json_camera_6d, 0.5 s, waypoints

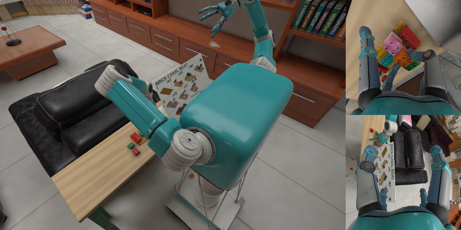R 166 -439 873, -81 53 27, -24 -71 66, 126, tips 0 -73 123, 72 0 123, 0 72 123, -72 0 123. L -122 20 1031, 9 71 70, 70 -54 46, 25, tips 0 21 122, 81 0 120, 0 -17 122, -82 0 120. Base. Camera 858, -2 -67 -74
{"right": {"position": [0.166, -0.439, 0.873], "rotation": [-0.541, -0.464, -0.701, -0.242, -0.713, 0.658], "gripper": 0.126, "thumb": [0.000, -0.073, 0.123], "index": [0.072, 0.000, 0.123], "middle": [0.000, 0.072, 0.123], "ring": [-0.072, 0.000, 0.123]}, "left": {"position": [-0.122, 0.020, 1.031], "rotation": [-0.706, -0.447, 0.549, 0.702, -0.542, 0.462], "gripper": 0.025, "thumb": [0.000, 0.021, 0.122], "index": [0.081, 0.000, 0.120], "middle": [0.000, -0.017, 0.122], "ring": [-0.082, 0.000, 0.120]}, "base": [0.000, 0.000, 0.000]}

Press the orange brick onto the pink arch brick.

{"right": {"position": [0.166, -0.440, 0.873], "rotation": [-0.542, -0.464, -0.701, -0.242, -0.713, 0.658], "gripper": 0.126, "thumb": [0.000, -0.073, 0.123], "index": [0.072, 0.000, 0.123], "middle": [0.000, 0.072, 0.123], "ring": [-0.072, 0.000, 0.123]}, "left": {"position": [-0.122, 0.019, 1.030], "rotation": [-0.706, -0.447, 0.550, 0.703, -0.542, 0.461], "gripper": 0.028, "thumb": [0.000, 0.024, 0.122], "index": [0.082, 0.000, 0.120], "middle": [0.000, -0.019, 0.122], "ring": [-0.083, 0.000, 0.119]}, "base": [0.000, 0.000, 0.000]}
